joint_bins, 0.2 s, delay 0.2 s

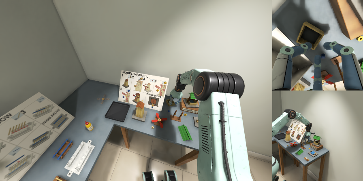R joints 14 42 77 4 52 155, 559 -147 64, 0 1 -100, -99 -14 0, 34, tips 0 -25 147, 21 13 147, -22 13 147. Torso joints 230. Base. Camera 57 206 702, 72 -3 -69, -5 -100 0

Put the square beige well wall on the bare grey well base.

127 132 129 127 122 129 60 128 128 128 128 128 128 128 128 128 128 128 128 128
